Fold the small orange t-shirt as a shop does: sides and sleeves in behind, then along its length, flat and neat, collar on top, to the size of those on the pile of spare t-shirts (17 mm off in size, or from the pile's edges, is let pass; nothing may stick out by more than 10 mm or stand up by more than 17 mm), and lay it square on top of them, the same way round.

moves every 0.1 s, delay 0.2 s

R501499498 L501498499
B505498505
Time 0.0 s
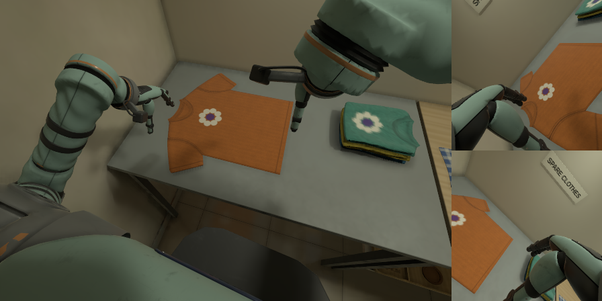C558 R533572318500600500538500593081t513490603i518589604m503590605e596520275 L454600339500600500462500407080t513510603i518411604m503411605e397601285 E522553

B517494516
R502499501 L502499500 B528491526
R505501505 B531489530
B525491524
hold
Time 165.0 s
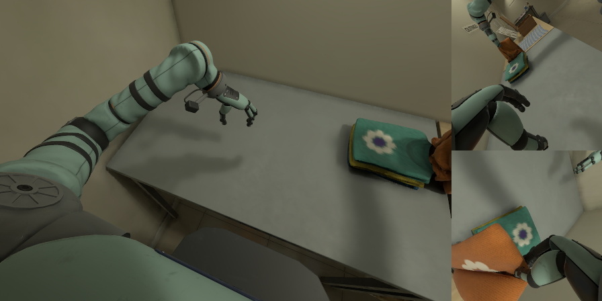C558 R640598325551584517417544534000t516533604i518546606m507545605e627542241 L504611341500600500400500503055t512495604i518427605m503427605e419590315 E522553

R499495499
R501492498500500501500
R503488498500500502500
R504485497501500503500
R505481497502500504500
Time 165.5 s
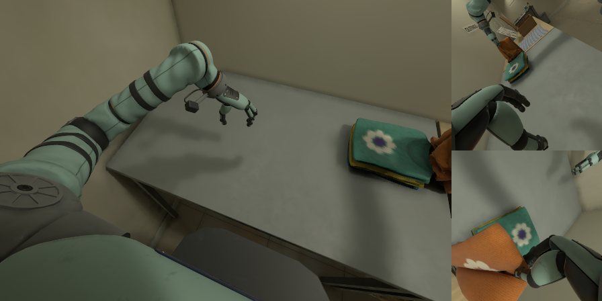C558 R641596325550585517416542534000t516533604i518546606m507545605e627541241 L504611341500600500400500503055t512495604i518427605m503427605e419590315 E522553

R506479496501500504500
R507478496501500504500
R507478496502500504500
R506479496502500505500e498492500
R507479496502500505500
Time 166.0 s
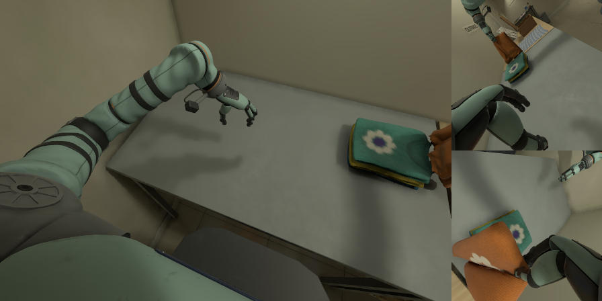C558 R645585324543588519413534535000t516533604i518546606m507545605e628539240 L504611341500600500400500503055t512495604i518427605m503427605e419590315 E522553

R507479496502500505500
R506481496502500505500
R506484496502500504500
R504486497502500503500
R502489498501500502500
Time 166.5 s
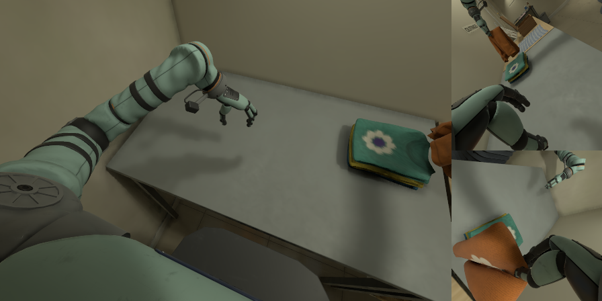C558 R649576322534591523410524536000t516533604i518546606m507545605e627536240 L504611341500600500400500503055t512495604i518427605m503427605e419590315 E522553

R501493498500500502500
R500496498500500501500
hold
hold
R499498499
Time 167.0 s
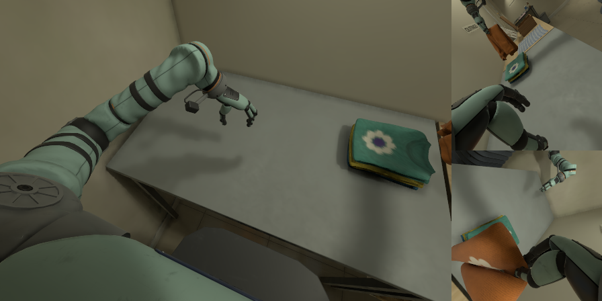C558 R650573322531592524409521536000t516533604i518546606m507545605e627535241 L504611341500600500400500503055t512495604i518427605m503427605e419590315 E522553

hold
hold
E493499
E472497
E440493
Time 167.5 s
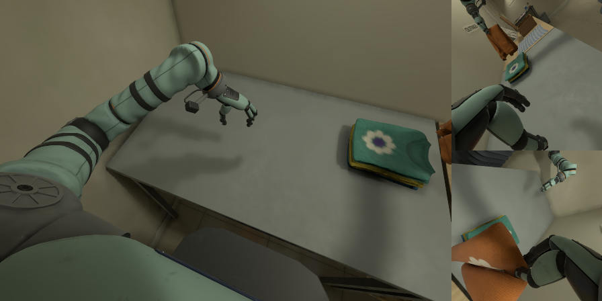C558 R649573323531592524409521536000t516533604i518546606m507545605e627535242 L503611341500600500400500503055t512495604i518427605m503427605e418590315 E522553

E408489
E385486
E378486
E389487
E416490
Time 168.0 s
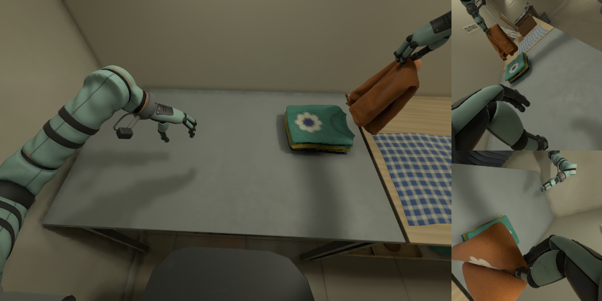C556 R592574380517592535403521491000t516533604i518546606m507545605e609536297 L454612330500600500410500457055t512495604i518427605m503427605e390591267 E495550

hold
hold
hold
hold
hold
